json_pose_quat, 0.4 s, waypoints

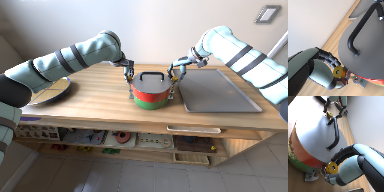R 643 -116 139, -1 0 -100, 55 83 -1, 32, tips 12 17 104, 20 62 106, 5 62 105. L 642 115 136, -1 0 -100, -98 21 1, 32, tips 13 -17 105, 20 -61 105, 6 -62 106. Base. Head 4 29. Camera 218 6 415, 72 6 -69, 7 -100 -2
{"right": {"position": [0.643, -0.116, 0.139], "rotation": [0.003, -0.290, -0.957, 0.002], "gripper": 0.032, "thumb": [0.012, 0.017, 0.104], "index": [0.020, 0.062, 0.106], "middle": [0.005, 0.062, 0.105]}, "left": {"position": [0.642, 0.115, 0.136], "rotation": [0.002, 0.628, -0.778, -0.003], "gripper": 0.032, "thumb": [0.013, -0.017, 0.105], "index": [0.020, -0.061, 0.105], "middle": [0.006, -0.062, 0.106]}, "base": [0.000, 0.000, 0.000], "head": [0.068, 0.504]}

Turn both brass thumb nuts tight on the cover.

{"right": {"position": [0.644, -0.115, 0.139], "rotation": [0.001, 0.085, -0.996, 0.001], "thumb": [0.012, 0.018, 0.104], "index": [0.020, 0.062, 0.105], "middle": [0.005, 0.061, 0.105]}, "left": {"position": [0.643, 0.115, 0.136], "rotation": [0.004, 0.877, -0.480, -0.002]}, "head": [0.068, 0.506]}
